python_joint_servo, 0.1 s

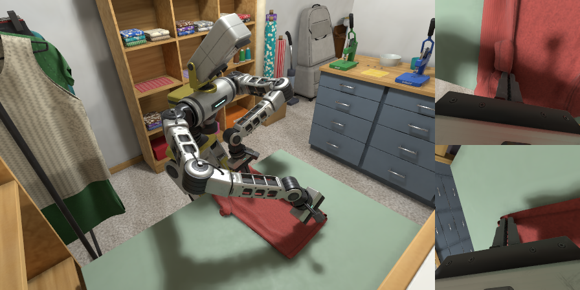R joints 84 38 -101 78 -90 37 62, 614 -146 803, 46 40 -79, -25 -80 -55, 4. L joints 100 -13 -109 103 -95 79 99, 298 -93 810, 26 11 -96, -28 -94 -19, 3. Torso joints 323. Base. Camera 667 -780 1523, -49 66 -57, 83 56 -7
right.servo_j([1.466, 0.672, -1.766, 1.355, -1.572, 0.646, 1.081])
right.gripper.move(0.004)
left.servo_j([1.754, -0.235, -1.905, 1.794, -1.666, 1.383, 1.727])
left.gripper.move(0.003)
torso.move(0.323)
base.move(0.000, 0.000, 0.000)

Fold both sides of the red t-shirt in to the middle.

right.servo_j([1.465, 0.673, -1.765, 1.355, -1.570, 0.647, 1.078])
right.gripper.move(0.009)
left.gripper.move(0.018)
